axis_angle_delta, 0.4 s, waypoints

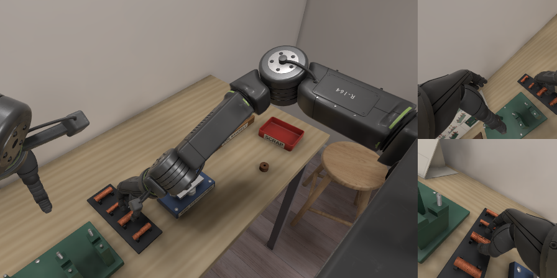R 510 130 41, -3 31 -95, 100 9 -1, 13, tips 12 21 104, 13 57 106, 5 36 63, -8 34 55, -18 33 50. L 474 257 297, 0 0 -100, -100 0 0, 81, tips 13 10 103, 18 -89 104, 3 -90 105, -11 -90 102, -24 -88 86. Camera 132 250 620, 51 -51 -69, -69 -72 2

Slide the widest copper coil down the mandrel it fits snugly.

right position: 0.2 0.1 -1.4; rotation: 0.78 -0.63 0.03 0.2; gripper: 0.0; thumb: 0.0 0.7 0.0; index: 0.1 -1.1 0.0; middle: 0.0 0.0 0.0; ring: -0.1 0.0 0.0; little: 0.0 0.0 0.1
left position: 0.0 0.0 0.0; rotation: 0.69 -0.73 0.03 0.1
